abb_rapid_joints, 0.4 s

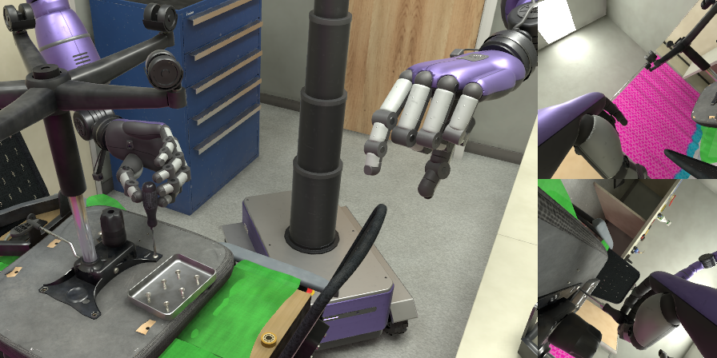R joints 1 63 -69 78 -123 -63 88, 537 -621 901, 98 -18 -4, 18 98 -1, 26, tips 23 59 216, 37 111 220, 7 111 220, -22 104 212, -48 108 191. L joints 70 -4 -91 38 -27 23 86, 949 -258 1140, 31 -46 -83, -19 83 -53, 79, tips 26 -10 218, 27 -155 220, 11 -76 130, -17 -70 116, -38 -68 105. Torso joints 788. Camera 1647 -705 1605, -81 26 -52, 29 96 2
T_ROB_R: MoveAbsJ [0.8,63.1,-68.6,78.1,-122.8,-62.7,87.9], vmax, fine, tool0;
T_ROB_R: g_MoveTo 25.5;
T_ROB_R: Set_thumb [23.4,59.3,216.3];
T_ROB_R: Set_index [36.5,110.7,220.0];
T_ROB_R: Set_middle [6.6,111.2,219.9];
T_ROB_R: Set_ring [-21.9,104.5,212.4];
T_ROB_R: Set_little [-48.4,108.0,190.8];
T_ROB_L: MoveAbsJ [70.2,-3.5,-91.5,37.7,-26.9,23.0,86.2], vmax, fine, tool0;
T_ROB_L: g_MoveTo 78.8;
T_ROB_L: Set_thumb [26.1,-10.5,217.9];
T_ROB_L: Set_index [26.5,-154.7,219.6];
T_ROB_L: Set_middle [10.6,-76.3,130.0];
T_ROB_L: Set_ring [-17.3,-70.0,116.1];
T_ROB_L: Set_little [-37.8,-67.9,105.0];
Set_torso [788.4];

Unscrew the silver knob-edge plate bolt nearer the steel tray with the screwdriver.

T_ROB_R: MoveAbsJ [0.8,62.9,-68.7,77.8,-123.0,-62.7,88.2], vmax, fine, tool0;
T_ROB_R: g_MoveTo 10.5;
T_ROB_R: Set_thumb [31.2,84.4,208.2];
T_ROB_R: Set_index [35.5,93.5,214.9];
T_ROB_R: Set_middle [6.9,101.0,216.1];
T_ROB_L: MoveAbsJ [70.2,-3.7,-91.3,37.0,-26.8,23.4,86.0], vmax, fine, tool0;
T_ROB_L: g_MoveTo 56.6;
T_ROB_L: Set_thumb [26.1,-25.7,217.9];
T_ROB_L: Set_index [26.6,-136.7,219.6];
T_ROB_L: Set_middle [10.3,-76.0,130.5];
T_ROB_L: Set_ring [-17.4,-70.1,116.0];
T_ROB_L: Set_little [-37.4,-67.9,104.8];
